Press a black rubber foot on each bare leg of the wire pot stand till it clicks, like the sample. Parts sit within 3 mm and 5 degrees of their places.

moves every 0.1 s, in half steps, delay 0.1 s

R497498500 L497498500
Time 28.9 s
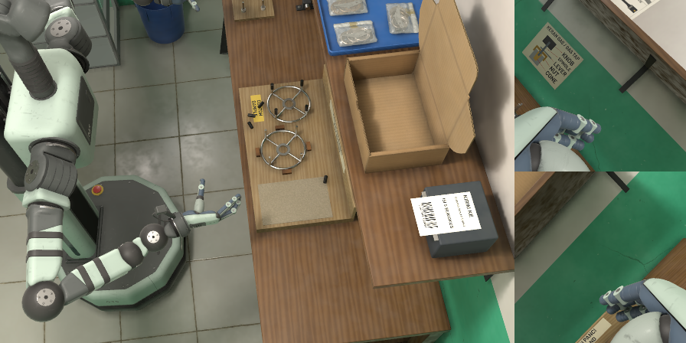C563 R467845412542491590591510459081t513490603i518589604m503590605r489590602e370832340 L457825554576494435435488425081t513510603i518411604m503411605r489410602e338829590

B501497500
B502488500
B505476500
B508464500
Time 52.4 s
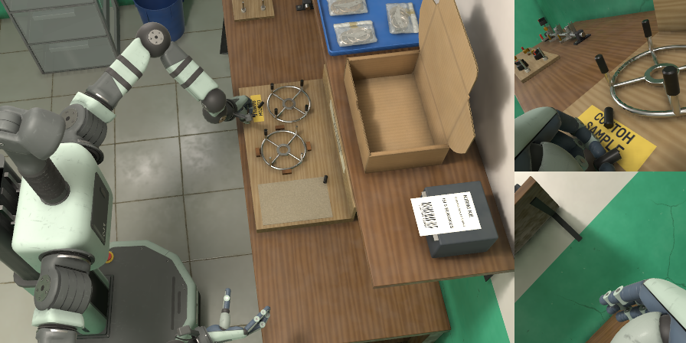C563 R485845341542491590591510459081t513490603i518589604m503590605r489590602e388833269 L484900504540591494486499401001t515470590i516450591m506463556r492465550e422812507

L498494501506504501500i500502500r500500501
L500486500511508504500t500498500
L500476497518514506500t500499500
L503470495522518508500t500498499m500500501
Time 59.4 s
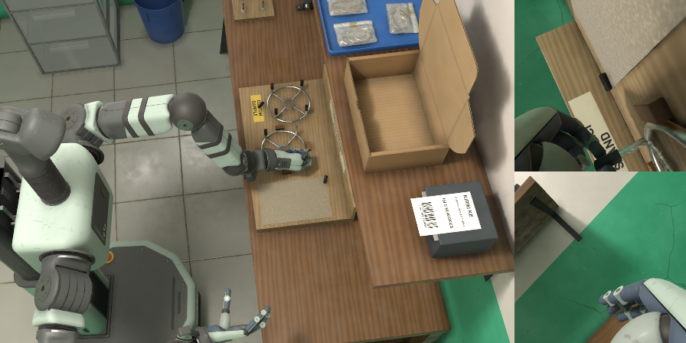C563 R485845341542491590591510459081t513490603i518589604m503590605r489590602e388833269 L523887464549546574414509550004t515473591i515449592m506463558r492466552e449802446

L497486502t500504500m500500503r500500502
L494482505i500497500r500500503
L491480507m500500502
L486486511
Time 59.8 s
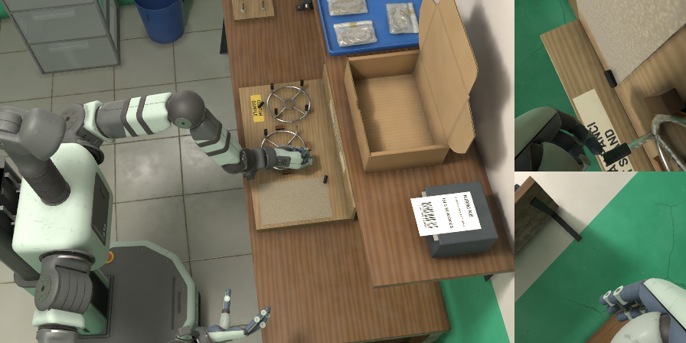C563 R485845341542490590591510459081t513490603i518589604m503590605r489590602e388833269 L522884464549546574414509551010t515477591i515444591m506463561r492466555e448799446

L481494512r500500501
L487500510m500500501
L492506506
L495516504
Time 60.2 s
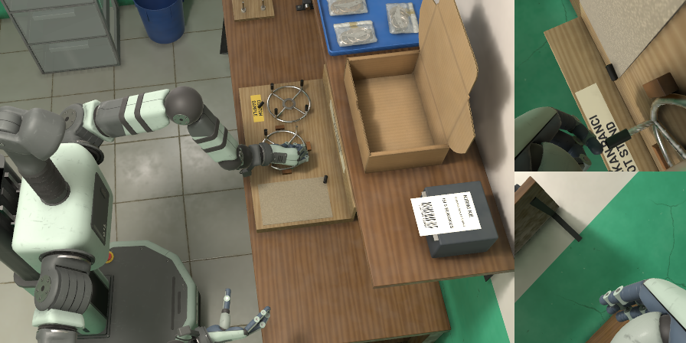C563 R485845341542490590591510459081t513490603i518589604m503590605r489590602e388833269 L520884466549546574414509551011t514477591i515444591m506464562r492466555e448798447

L497520502
L498522501
L496524501i500501501
L496524501
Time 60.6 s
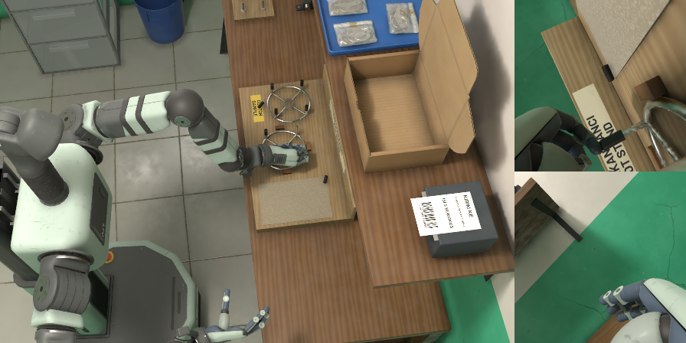C563 R484845341542490590591510459081t513490603i518589604m503590605r489590602e388832269 L520885466550544575414511551011t515477591i514443591m506464562r492466555e449801447

hold
hold
L496506501
L496492501
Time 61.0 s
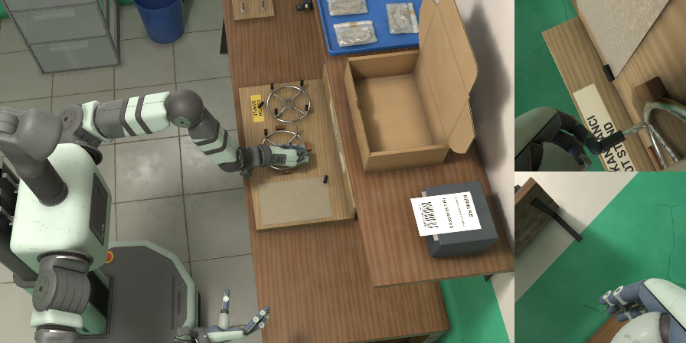C563 R485845341542490590591510459081t513490603i518589604m503590605r489590602e388832269 L520885466549545574414511551011t515477591i514443592m506464562r492466555e448800447

L495486504496504508500
L491482505493508511500
L483480511488512514500
L479484522484514518500
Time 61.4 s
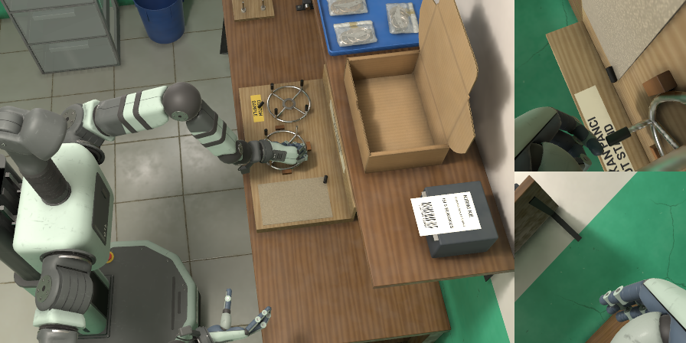C563 R485845341542490590591510459081t513490603i518589604m503590605r489590602e388833269 L518882467549554568417506556010t515477591i514444592m506464562r492466555e445792448

L474488538479516522500
L468490553479518524500e471464571
L461494566479520524500
L457498575477520523500
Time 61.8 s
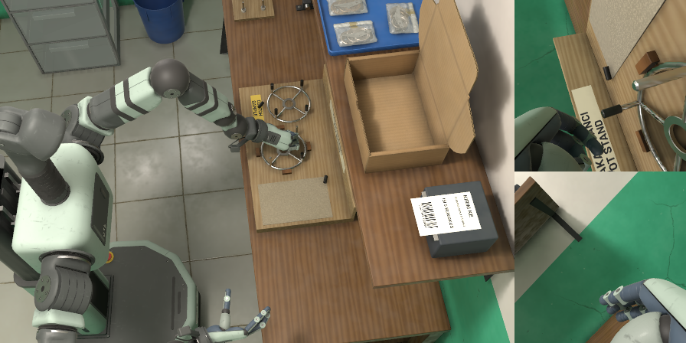C563 R485845341542491590591510459081t513490603i518589604m503590605r489590602e388833269 L511881479546572553424500565010t515477591i514444592m506464562r492466555e439784462

L455502579478520520500
L455506581478520520500
L455508586479520522500
L459510583480518520500
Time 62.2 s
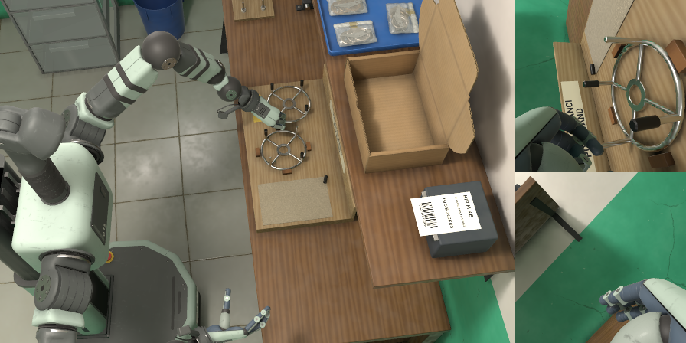C563 R485845341542491590591510459081t513490603i518589604m503590605r489590602e388833269 L503883495541584536433500575010t515477591i514444592m506464562r492466555e433786481

L461514576482516519500
L461516571485514517500
L466516560491508512500
L473514547
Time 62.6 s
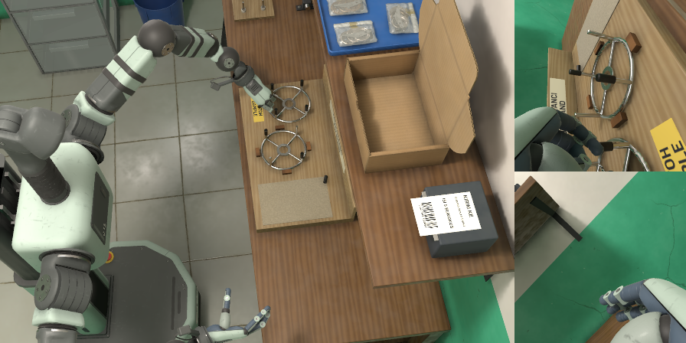C563 R485845341542491590591510459081t513490603i518589604m503590605r489590602e388833269 L495886510533591524441500581010t515477591i514444592m506464562r492466556e428794494

L482514529
L491512517
L493508508
L497502502
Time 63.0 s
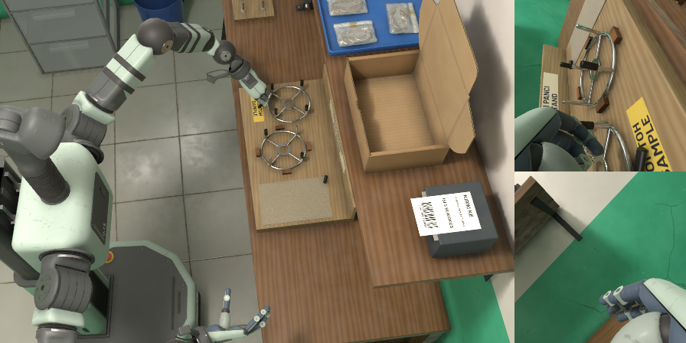C563 R485845341542491590591510459081t513490603i518589604m503590605r489590602e388833269 L492889514532592524441500581010t515477591i514444592m506464562r492466555e427797497

hold
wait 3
L499498498
L500498497
hold
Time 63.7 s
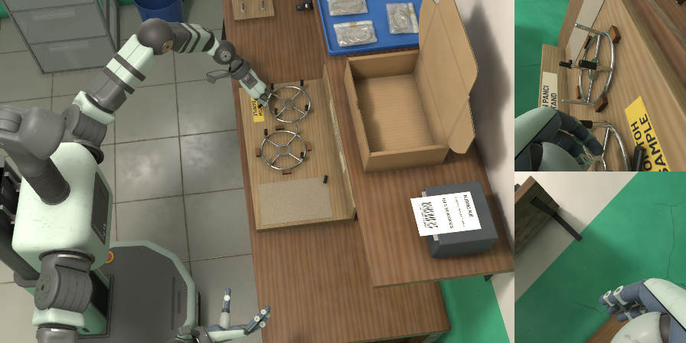C563 R485845341542491590591510459081t513490603i518589604m503590605r489590602e388833269 L492889514532592524441500581010t515477591i514444592m506464562r492466555e427797497

L499498498
hold
hold
L497514500
L498530497
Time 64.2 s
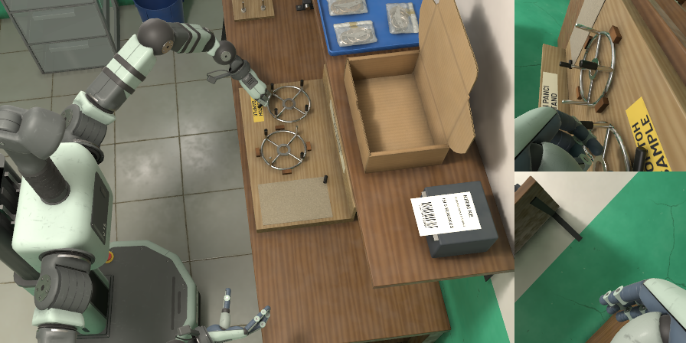C563 R485845341542491590591510459081t513490603i518589604m503590605r489590602e388833269 L493890514532591524441500581010t515477591i514444592m506464562r492466555e428797497

L499540498
L499540498
L497530500
L497518500
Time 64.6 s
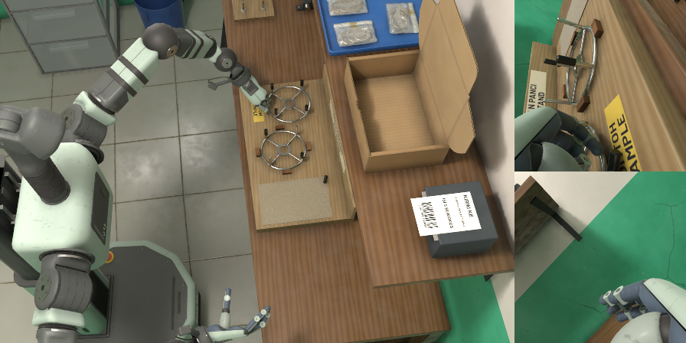C563 R485845341542491590591510459081t513490603i518589604m503590605r489590602e388833269 L493898514532592524441500581010t515477591i514444592m506464562r492466556e429803498

L497508500
hold
L497502500i500499500
hold
Lt500499500i500502500
Lt500495500i500505500
L497500500
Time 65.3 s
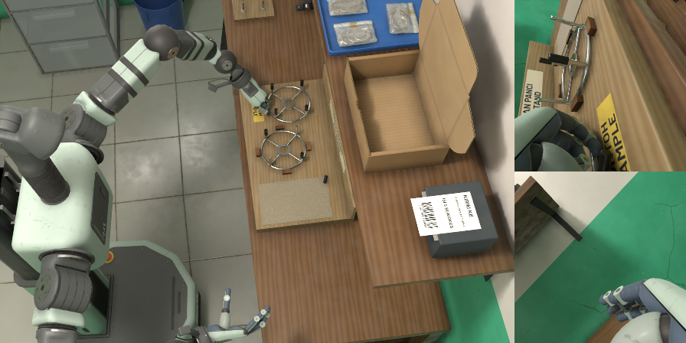C563 R485845341542491590591510459081t513490603i518589604m503590605r489590602e388832269 L493899514533591524441500581010t514477590i514445591m506464562r492466555e430804498

Li501505500
Li500504500
Lt500499500
Lt500499500
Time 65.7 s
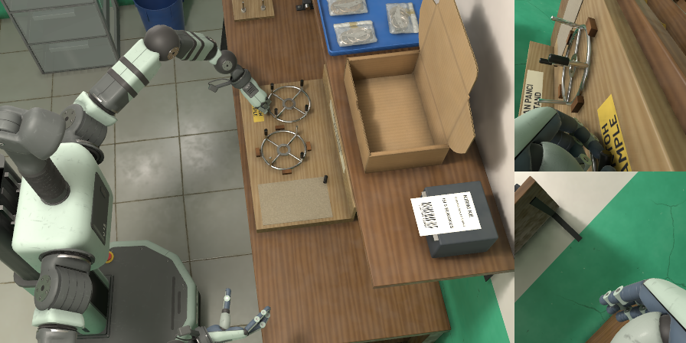C563 R485845341542491590591510459081t513490603i518589604m503590605r489590602e388833269 L493899513533591524441500581003t515472591i515449592m506464562r492466555e430804498

Lt500502500i500501500
Lt500499499i500503499m500500498r500500499
Lm500500497r500500497
hold
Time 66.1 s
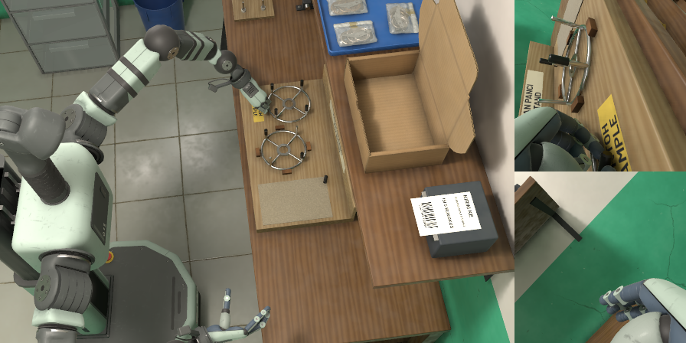C563 R485845341542491590591510459081t513490603i518589604m503590605r489590602e388833269 L493899513533591524441500581003t514472590i515450591m506464561r492466555e430804498

Li500503499m500500498
Lm500500498r500499498
hold
hold
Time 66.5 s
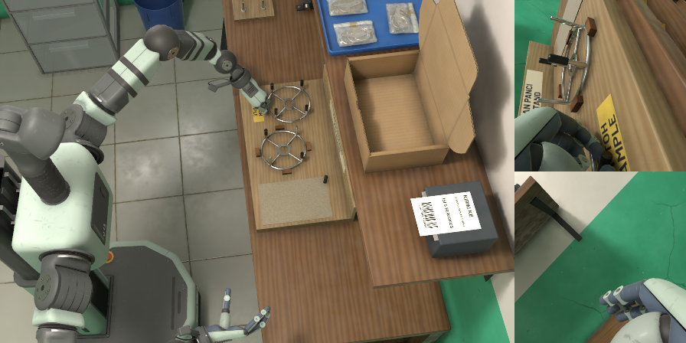C563 R485845341542491590591510459081t513490603i518589604m503590605r489590602e388833269 L493899514532592524441500581002t514472590i515451591m506463558r492465552e430804498

hold
L500492500496496501500m500500499
L500484500488492501500t500498499
L500472497481488505500
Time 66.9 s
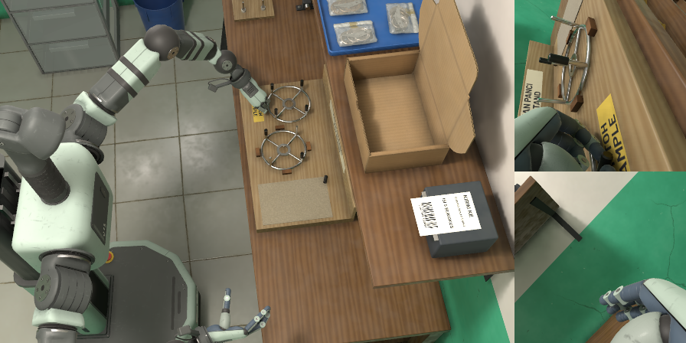C563 R485845341542491590591510459081t513490603i518589604m503590605r489590602e388833269 L493898514531592523439501579001t514472590i515452591m506463557r492465551e429804499

L502466496476486509500
L507464492473484508500
L510462490471482508500
L513462487469482509500
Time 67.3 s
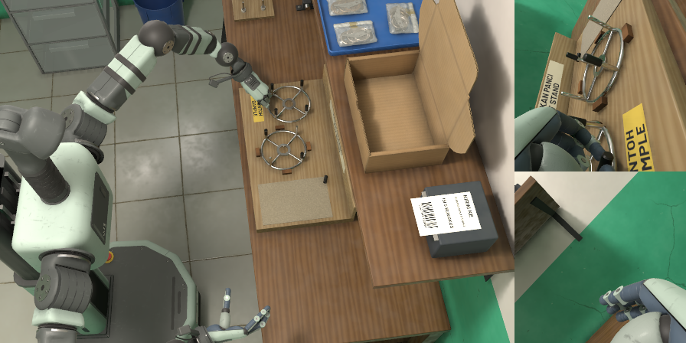C563 R485845341542491590591510459081t513490603i518589604m503590605r489590602e388833269 L494892512524597508430511571001t514471590i515452591m506463557r492465551e425802502

L515464486470482511500
L516468482470482511500
L520468480469482509500
L521470478469482509500
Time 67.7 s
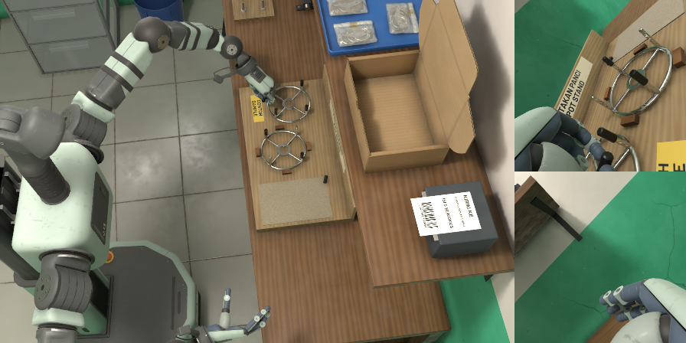C563 R485845341542491590591510459081t513490603i518589604m503590605r489590602e388833269 L498884507516598486419521555001t514471590i515452591m506463557r492465551e422803505

L523472477470482511500
L524476476470482511500
L526476475469482509500
L526480475471482508500
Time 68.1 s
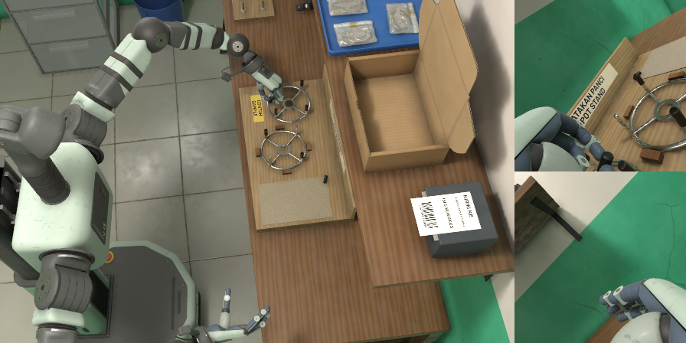C563 R485845341542491590591510459081t513490603i518589604m503590605r489590602e388833269 L502879502512594468412525540001t514471590i515452591m506463557r492465551e422807506

L526482472472482509500
L526484472470482511500
L526488472469482509500
L526492475471482508500
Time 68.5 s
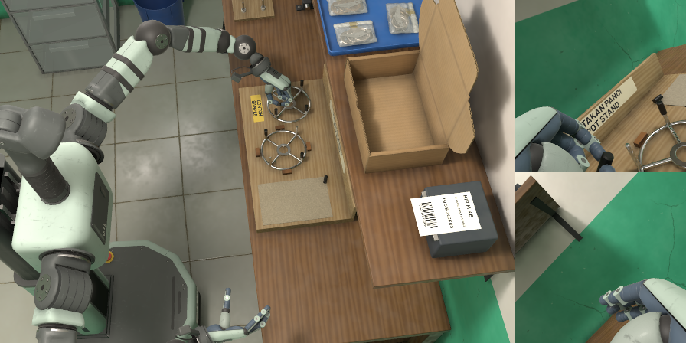C563 R485845341542491590591510459081t513490603i518589604m503590605r489590602e388833269 L508875496511586450406525522001t514471590i515452591m506463557r492465551e423811507

L524492476470480511500
L523496477470480511500
L521498476471482508500
L520504480471482508500
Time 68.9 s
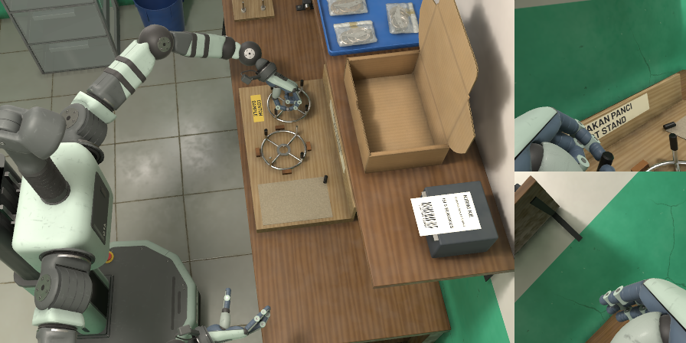C563 R485845341542491590591510459081t513490603i518589604m503590605r489590602e388833269 L514874490513573433402521503001t514471590i515452591m506463557r492465551e424816507

L518508481469482509500
L513510485470482511500
L510512487472482509500
L509516488472482509500
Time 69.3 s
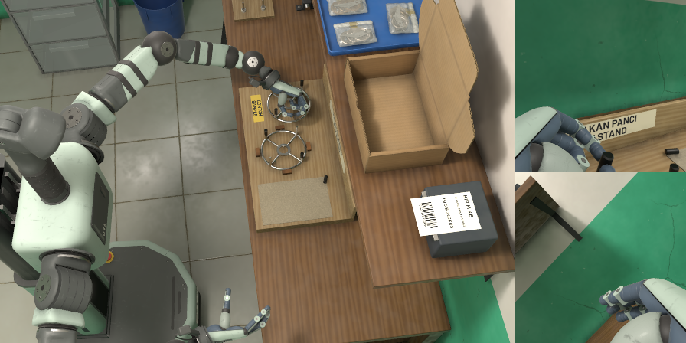C563 R485845341542491590591510459081t513490603i518589604m503590605r489590602e388833269 L519876486519556420402511485001t514471590i515452591m506463557r492465551e425822507

L505518491472482509500
L502516493477486506500
L499514496482490504500
L499510498488492504500
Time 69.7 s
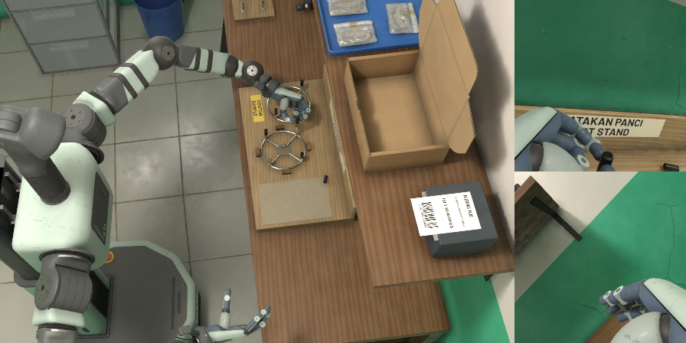C563 R485845341542491590591510459081t513490603i518589604m503590605r489590602e388833269 L520879484525544413403503474001t514471590i515452591m506463557r492465551e425827507

L499506498492494503500
L497504500496498501500
hold
L497498500500500500500
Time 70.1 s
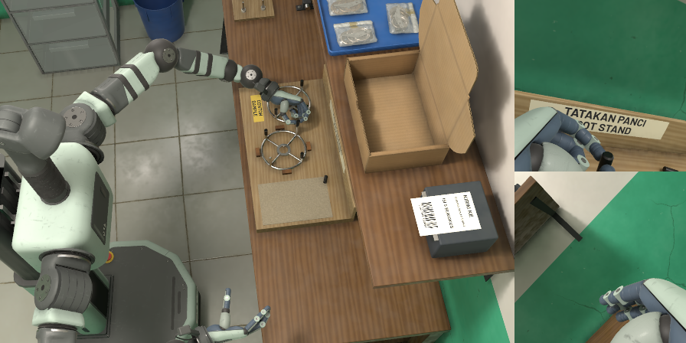C563 R485845341542491590591510459081t513490603i518589604m503590605r489590602e388833269 L520881484527539412404499471001t514471590i515452591m506463557r492465551e424829507

hold
hold
Lt501498499i500501500
hold
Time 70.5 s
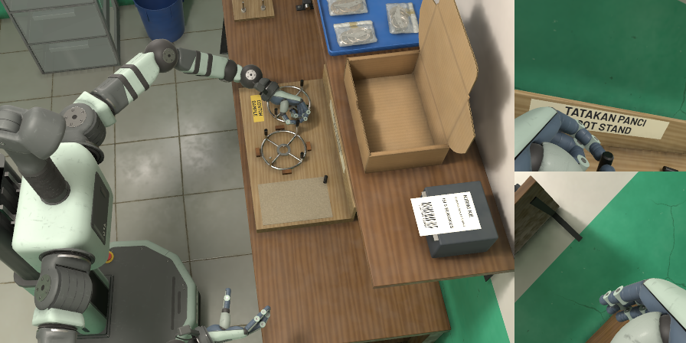C563 R485845341542491590591510459081t513490603i518589604m503590605r489590602e388833269 L520880484527540412404499471001t514471590i515452591m506463557r492465551e424828507

L497504502500500497500
L495508504501500494500
L495510504501500492500
L497510502501500492500
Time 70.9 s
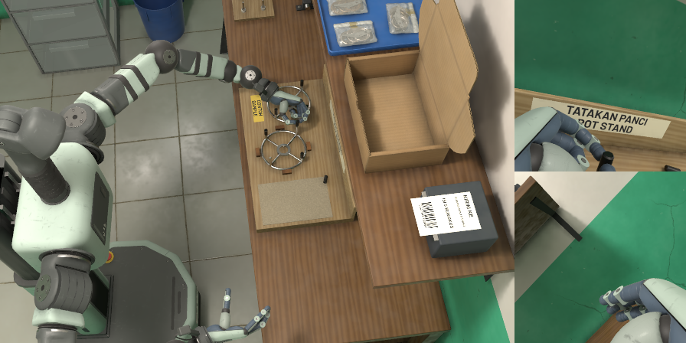C563 R485845341542491590591510459081t513490603i518589604m503590605r489590602e388833269 L520882485528539412404502471001t515471590i515452591m506463557r492465551e424831507

L497510500
L497508500499500498500
L497508500
L499508498
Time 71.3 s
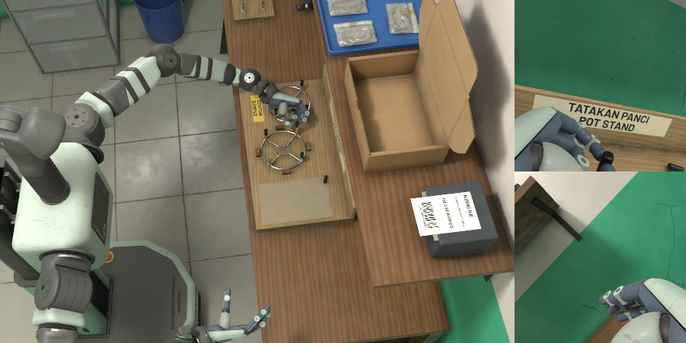C563 R485845341542491590591510459081t513490603i518589604m503590605r489590602e388833269 L520884485529538412404505471001t515471590i515452591m506463557r492465551e425834506

L499506498
hold
hold
hold
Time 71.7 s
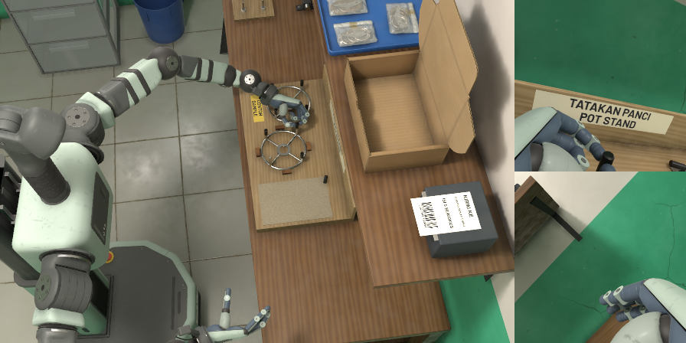C563 R485845341542491590591510459081t513490603i518589604m503590605r489590602e388833269 L520885485529538412404505471001t515471590i515452591m506463557r492465551e425835506

hold
L497508500506500501500t500499500
L497516500508500501500i500501500
L497516500510500503500t500501500i500499500
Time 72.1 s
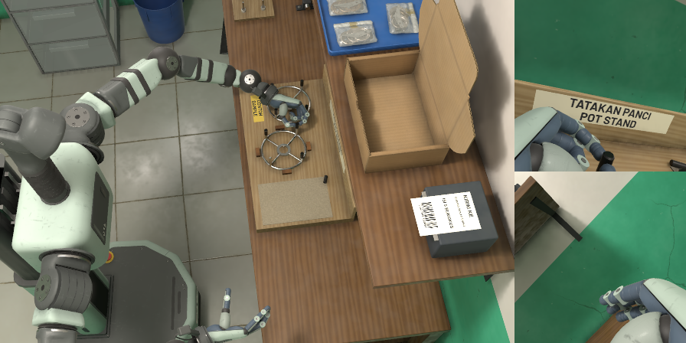C563 R485845341542491590591510459081t513490603i518589604m503590605r489590602e388833269 L520887485529540413404505471001t515471590i515452591m506463557r492465551e425835506

L497512500508500504500
L499502498507500502500t500501500i500499500
Lt500501500i500498500
L497492500500500500500t500503500i499497500
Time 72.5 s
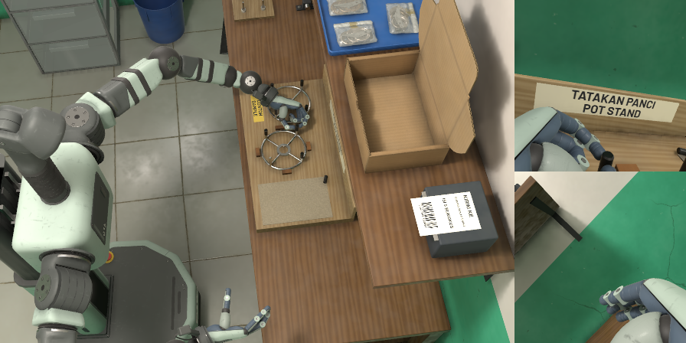C563 R485845341542491590591510459081t513490603i518589604m503590605r489590602e388833269 L520889485528546415404505471003t515472590i515450592m506463557r492465551e426833505

L497484500t500505500i499494500m500500502r500500501
L493478498t500504500m500500503r500501503
L488476494m500500504r500501503
L482482494r500501503
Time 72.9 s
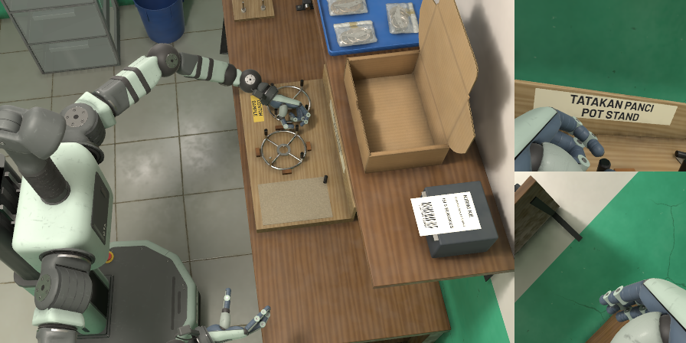C563 R485845341542491590591510459081t513490603i518589604m503590605r489590602e388833269 L519886485528545415404505471010t515477590i514445592m506464559r492466553e424829507

L478492492t500500501
L482502494m499500501
L490506497
L494514499
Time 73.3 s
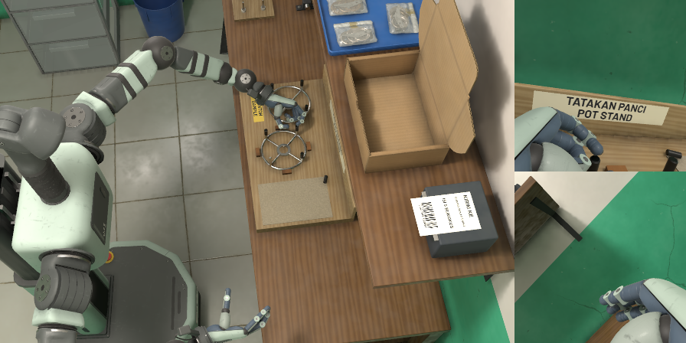C563 R485845341542491590591510459081t513490603i518589604m503590605r489590602e388833269 L516885484528545415404505471010t515477591i514444592m505464562r492466555e423827509

L497518500
L497522500
L496526501
hold
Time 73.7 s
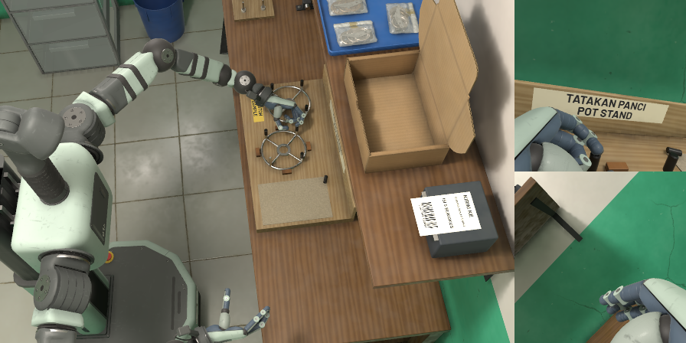C563 R485845341542490590591510459081t513490603i518589604m503590605r489590602e388832269 L516886484529545415405507471010t515477591i515445590m505464562r492466555e423830508

Li498498502
Li498498503
Li498497503
hold
L494526499i497496504
L494528499
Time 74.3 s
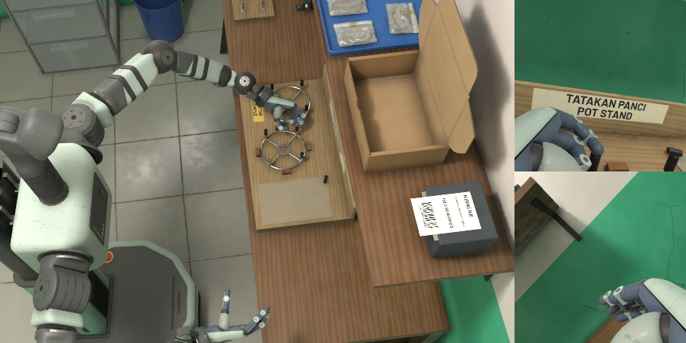C563 R485845341542490590591510459081t513490603i518589604m503590605r489590602e388832269 L516886484529545415405508471009t515477591i516446590m505464562r492466555e424830508

hold
Li496495504
L494530499
Li496494505
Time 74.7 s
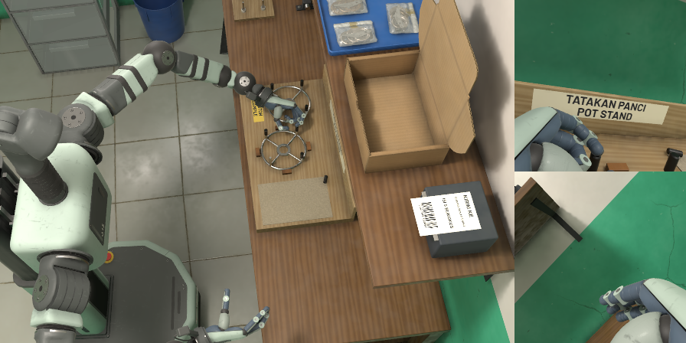C563 R485845341542490590591510459081t513490603i518589604m503590605r489590602e388832269 L516886484530544415405508471009t515477591i515446590m505464562r492466555e424830508

L493526501t500498500i498498504
L493510501t500498499i499499501
L494492499t500495498i500503499m500500499r500500499
L496486498505502506500t501492497i501507498m501500497r500500497
